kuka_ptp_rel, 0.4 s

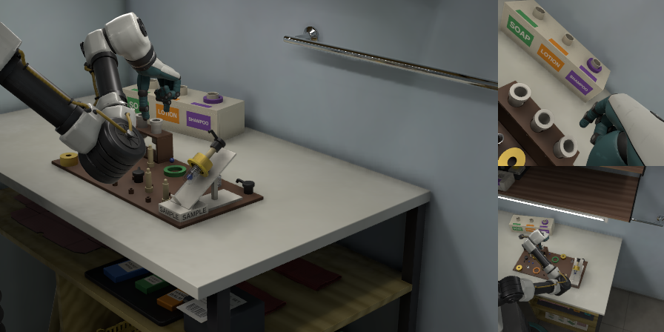R joints 12 45 124 27 -94 41, 456 -397 925, 0 0 -100, 92 -38 0, 38, tips 15 10 124, 15 83 126, 6 43 74, -10 40 66, -22 39 59. Torso joints 298. Base. Camera -1283 -920 1469, 92 16 -35, 18 -98 0

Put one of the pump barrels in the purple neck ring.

PTP_REL {A1 0.55, A2 -0.87, A3 -0.50, A4 -0.56, A5 -0.26, A6 -0.78}
